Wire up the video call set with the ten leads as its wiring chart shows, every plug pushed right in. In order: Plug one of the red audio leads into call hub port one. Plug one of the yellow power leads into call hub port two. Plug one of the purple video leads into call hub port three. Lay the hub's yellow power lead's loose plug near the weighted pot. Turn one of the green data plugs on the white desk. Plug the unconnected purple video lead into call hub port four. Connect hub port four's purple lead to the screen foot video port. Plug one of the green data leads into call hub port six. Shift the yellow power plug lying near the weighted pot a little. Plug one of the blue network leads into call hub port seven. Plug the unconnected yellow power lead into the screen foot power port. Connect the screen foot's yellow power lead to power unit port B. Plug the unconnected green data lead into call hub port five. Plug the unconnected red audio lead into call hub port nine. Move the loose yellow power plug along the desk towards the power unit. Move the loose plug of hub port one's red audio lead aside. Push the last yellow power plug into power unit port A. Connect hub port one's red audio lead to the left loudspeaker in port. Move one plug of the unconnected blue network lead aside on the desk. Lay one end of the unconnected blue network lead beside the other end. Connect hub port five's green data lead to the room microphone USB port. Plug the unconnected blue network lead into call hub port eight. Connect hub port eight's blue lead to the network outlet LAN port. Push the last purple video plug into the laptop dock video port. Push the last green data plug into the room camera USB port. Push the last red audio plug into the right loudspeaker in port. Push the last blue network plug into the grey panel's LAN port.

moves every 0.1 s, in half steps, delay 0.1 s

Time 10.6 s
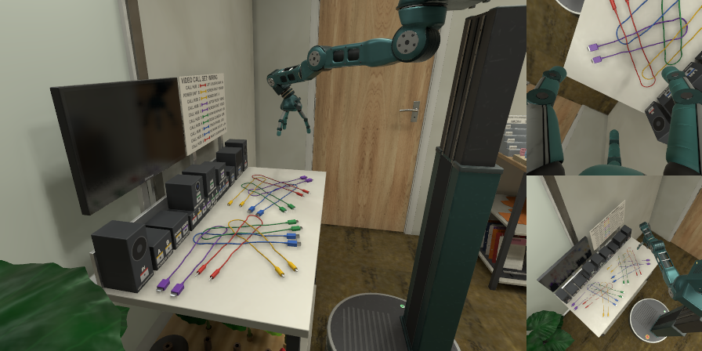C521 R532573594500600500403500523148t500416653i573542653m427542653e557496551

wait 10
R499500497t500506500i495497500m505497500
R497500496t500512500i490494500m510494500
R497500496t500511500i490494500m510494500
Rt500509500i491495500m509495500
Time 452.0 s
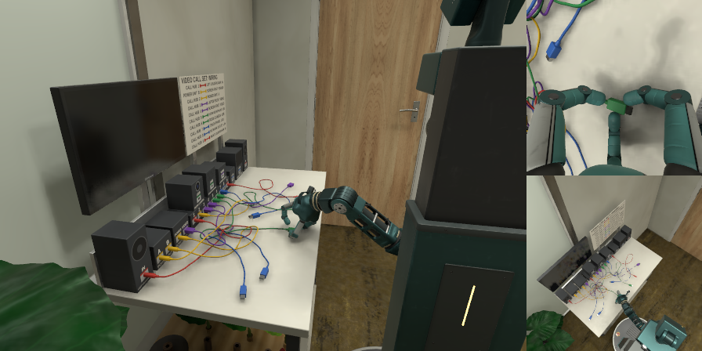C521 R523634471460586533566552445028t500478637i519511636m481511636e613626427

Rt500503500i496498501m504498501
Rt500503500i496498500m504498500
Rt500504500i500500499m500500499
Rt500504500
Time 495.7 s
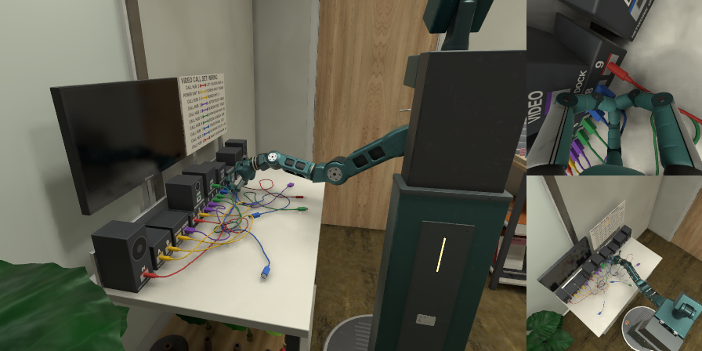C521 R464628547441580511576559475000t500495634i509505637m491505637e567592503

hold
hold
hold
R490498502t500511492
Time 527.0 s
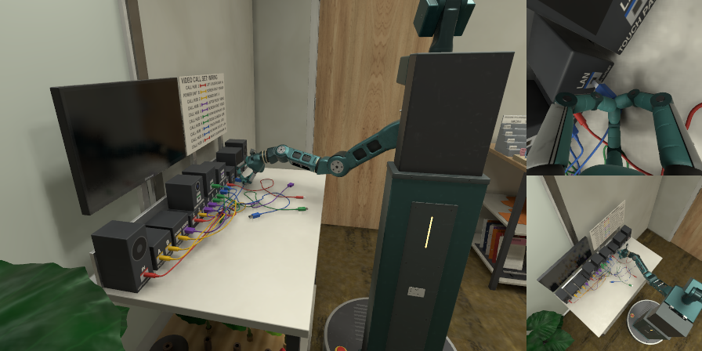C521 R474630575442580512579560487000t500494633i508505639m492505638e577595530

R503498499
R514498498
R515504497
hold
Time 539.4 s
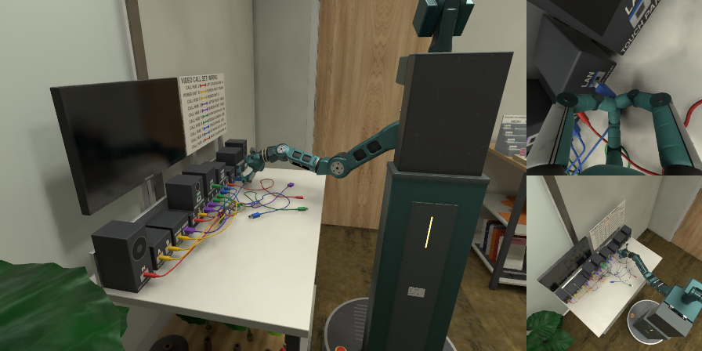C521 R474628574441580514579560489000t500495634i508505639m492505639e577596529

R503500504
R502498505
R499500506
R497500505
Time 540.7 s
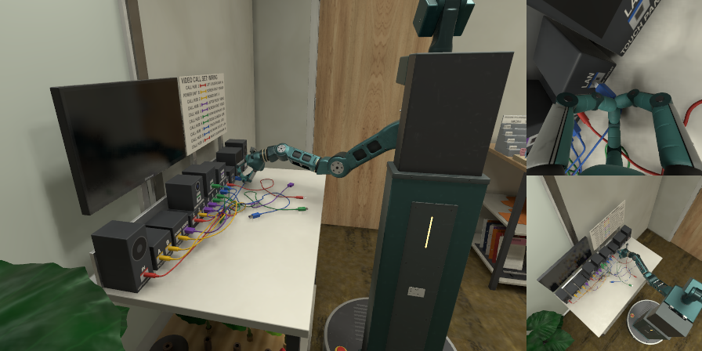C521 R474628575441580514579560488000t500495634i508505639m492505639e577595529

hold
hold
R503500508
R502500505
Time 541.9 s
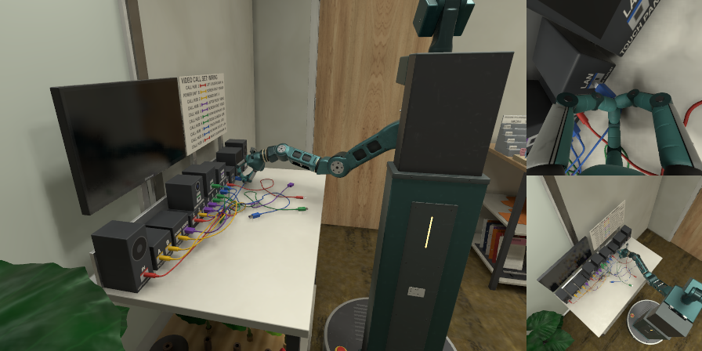C521 R474628575441580514579560489000t500495634i508505639m492505639e577595530

R504504506
R499502502
hold
R497498501
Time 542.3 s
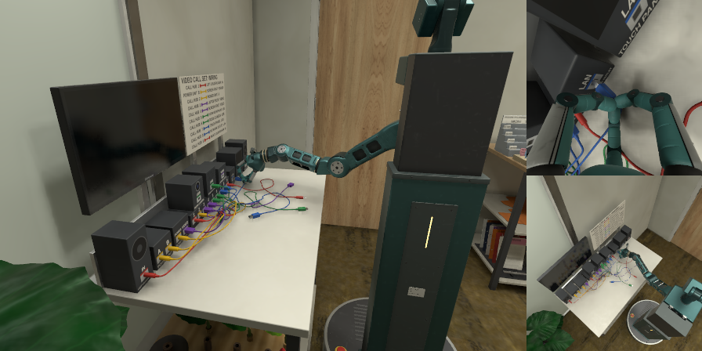C521 R474629575441580514579560488000t500495634i508505639m492505639e577596530

R495498502
hold
R495498504
R496498507
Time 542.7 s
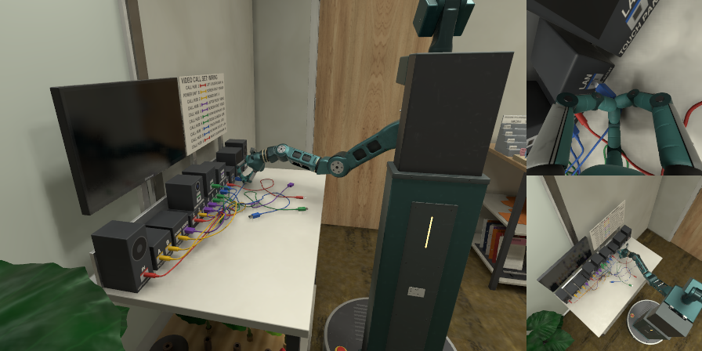C521 R474629575441580514579560488000t500495634i508505639m492505639e577595530

R499500506
hold
R496500503
R495498502
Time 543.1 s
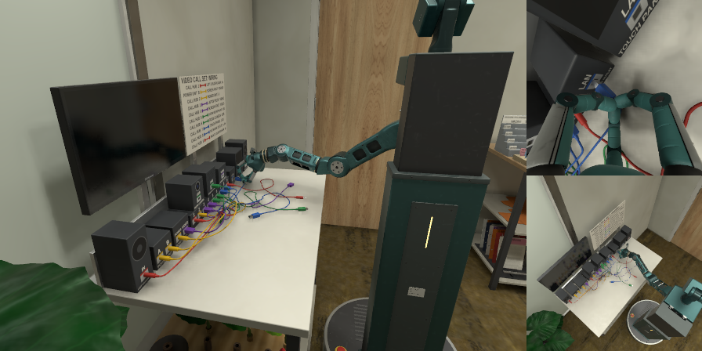C521 R474629575441580514579560488000t500495634i508505639m492505639e577595530

hold
R493498501
hold
R495502504
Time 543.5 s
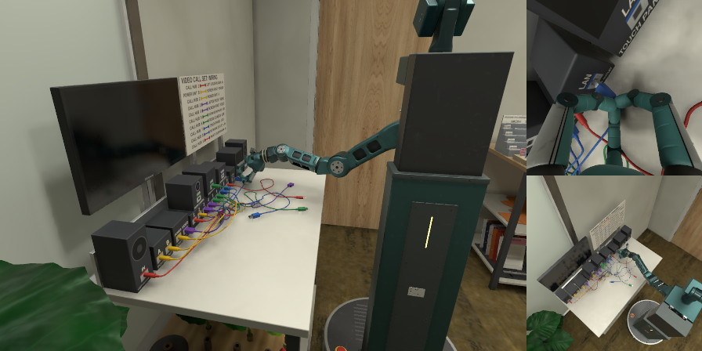C521 R474629575442580514579560488000t500495634i508505639m492505639e577595530

R497502505
R498502504m525486476
R501504503
R499502502
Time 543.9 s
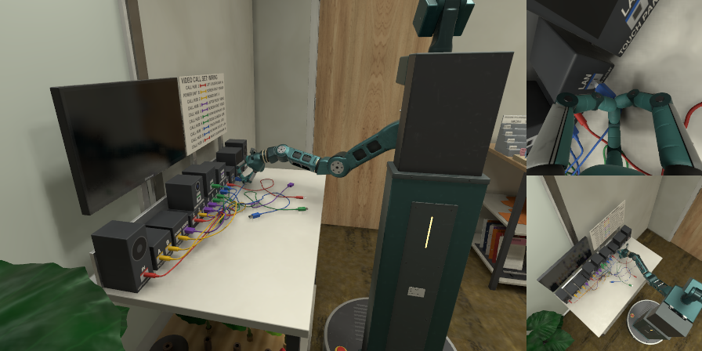C521 R474629575441580514579560488000t500495634i508505639m492505639e577595530

hold
R497500501
R495500502
hold
R495500502
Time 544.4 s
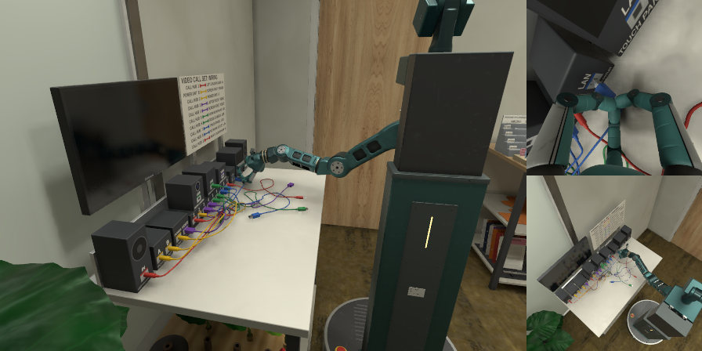C521 R474629575441580514579560488000t500495634i508505639m492505639e577595530

R496502503
R497504501
hold
R500504500
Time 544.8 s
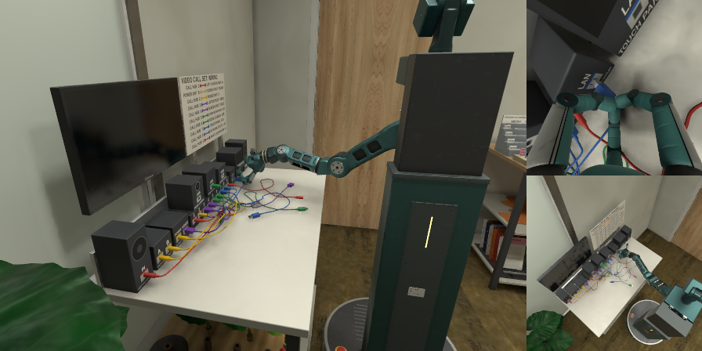C521 R474629575441580514579560489000t500495634i508505639m492505639e577595530

R501504498
R499506497501500498500
R496506498i476486476
R496504500
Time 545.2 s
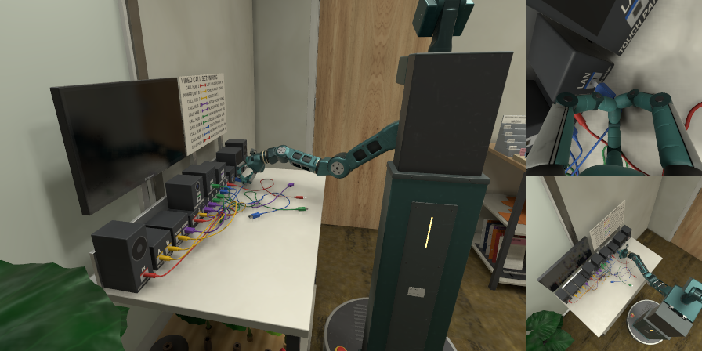C521 R474630575441580514579560489000t500495634i508505639m492505639e577596529

hold
R496502500
hold
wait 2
R496500503
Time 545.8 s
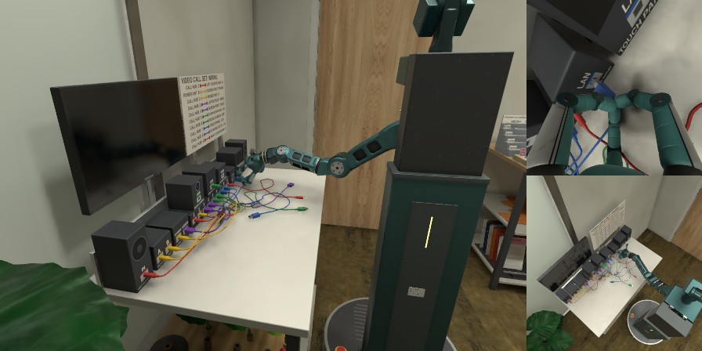C521 R474630575441580515579560489000t500495634i508505639m492505639e577596529

R496496503
R496492503
R494492504
R488494505
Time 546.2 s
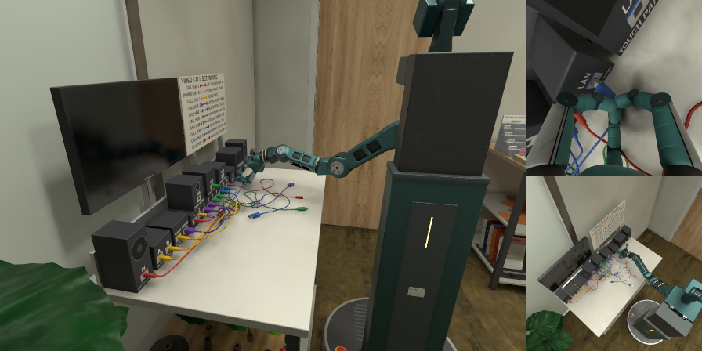C521 R474629575442580514579560489000t500495634i508505639m492505639e577596529

R484494505
R479494505
R474494507
R471492508
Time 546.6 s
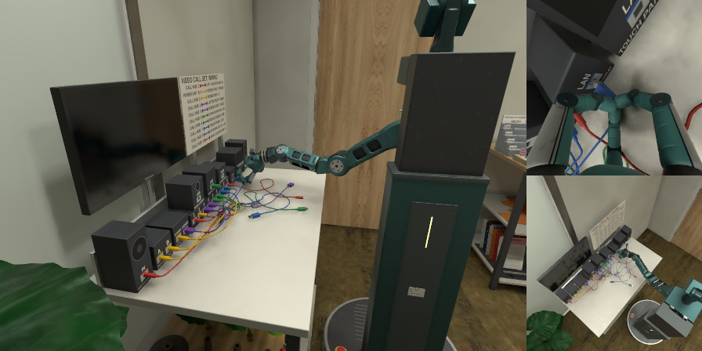C521 R473630575442580514580559489000t500495633i508505639m492505639e576594530

R469490509
R466488510
Rt500510493
R495506502500500500500
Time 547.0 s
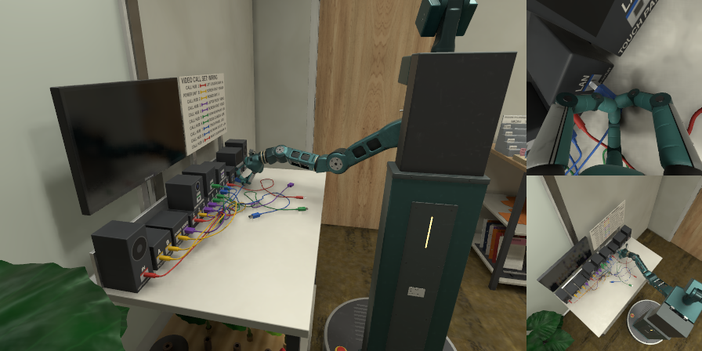C521 R473631575443581513580559488000t500495632i509505639m492505639e575592531

hold
hold
hold
R495498504501500498500
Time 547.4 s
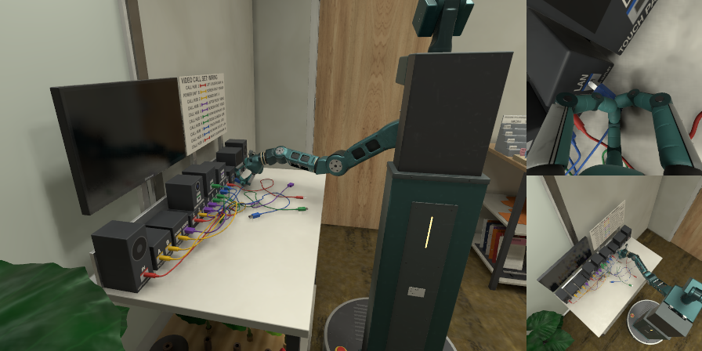C521 R473631575442581513580559488000t500495632i508505640m492505640e576594530

hold
hold
R495500504
R496500503
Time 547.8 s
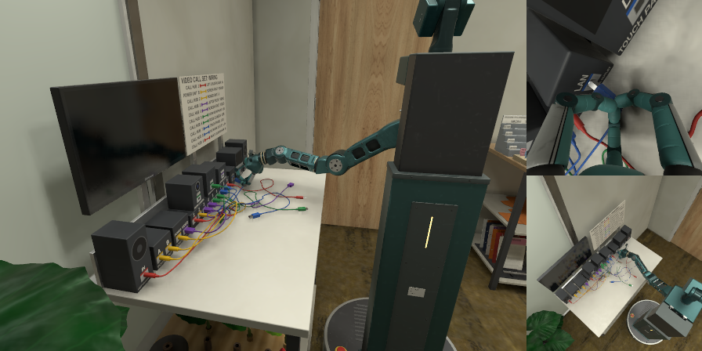C521 R473631575443581513580559488000t500495632i508505640m492505640e575593530

R500500500
R505502496
R509504491
R512502490
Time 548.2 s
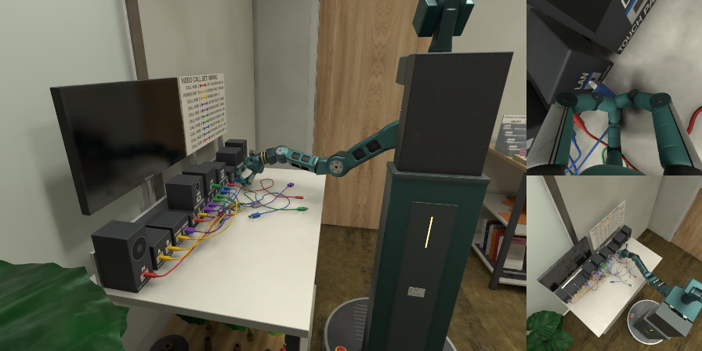C521 R474631574443581514580559488000t500495633i508505640m492505640e576595529

R511500492
R508500493
R504500497
hold
